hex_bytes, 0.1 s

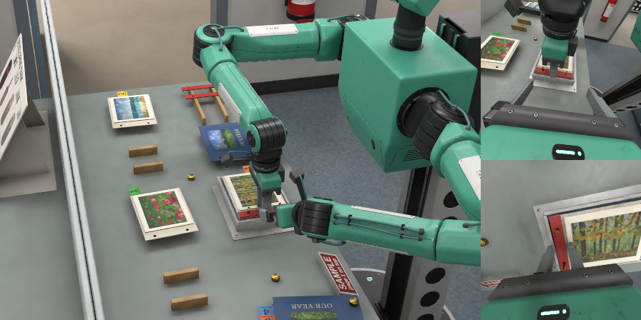R 89 1114 1424, 1 100 0, -27 0 96, 29. L 140 1047 1328, -23 54 81, 96 0 27, 110. Base. Camera 1170, 2 57 82, 100 -3 0

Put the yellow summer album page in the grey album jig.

80580A7CC800800800BCC800800800800800800000800800800
